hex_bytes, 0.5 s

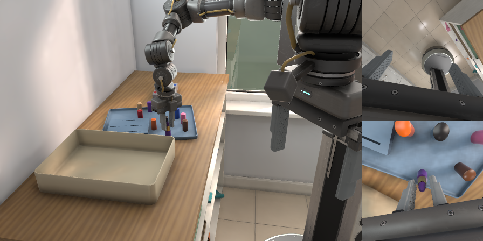R -69 604 1131, 0 100 0, 78 0 63, 27. L 162 259 369, 0 100 0, -43 0 90, 110. Base. Camera 1519, -1 46 89, 100 3 0

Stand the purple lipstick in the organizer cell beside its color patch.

8057FB7E8800800800E92800800800800800800000800800800
